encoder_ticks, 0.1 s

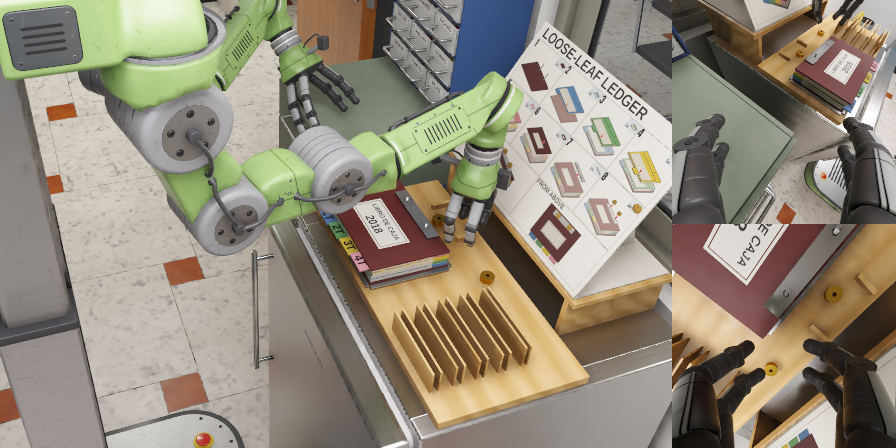R joints -13 19 56 25 43 -123 14, 601 -79 102, 0 0 -100, 75 66 0, 53, tips 18 -40 147, 18 29 147, -18 30 147, -18 -31 147. L joints 39 0 29 82 110 -147 78, 489 300 120, 35 -63 -69, -81 -58 12, 126, tips 18 74 147, 18 -74 147, -18 -74 147, -18 74 147. Torso joints 776. Base. Camera -52 -977 1015, 31 69 -65, 93 -37 5
1903,2259,2682,2330,2534,649,2204,53,18,-40,147,18,29,147,-18,30,147,-18,-31,147,2495,2051,2382,2981,3294,376,2939,126,18,74,147,18,-74,147,-18,-74,147,-18,74,147,776,0,0,2048

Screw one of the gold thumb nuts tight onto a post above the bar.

1927,2281,2650,2341,2535,647,2079,40,18,-28,147,18,26,147,-18,26,147,-18,-26,147,2495,2051,2382,2981,3294,376,2939,126,18,74,147,18,-74,147,-18,-74,147,-18,74,147,776,0,0,2048
